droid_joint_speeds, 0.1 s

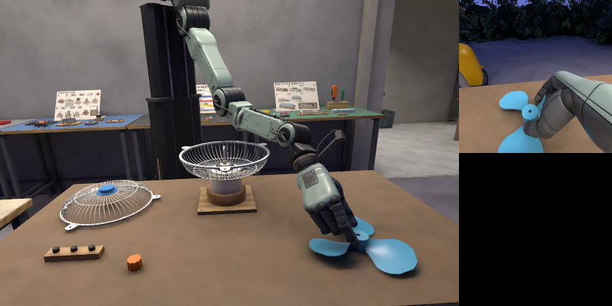R joints 13 36 49 -17 -38 73, 862 -177 44, 52 26 -81, 44 -90 -1, 37, tips 20 18 149, 20 95 150, 8 52 90, -14 48 79. Torso joints 726. Base. Camera 1068 -725 390, -71 64 -29, 68 73 -4

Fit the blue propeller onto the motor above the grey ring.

[-0.03, 0.11, -0.28, -0.11, 0.15, 0.14, 0.75, 0.000, 0.017, 0.000, 0.000, -0.015, 0.000, 0.000, 0.000, 0.000, 0.000, 0.000, 0.000, 0.000, 0.000, 0.000, 0.00]
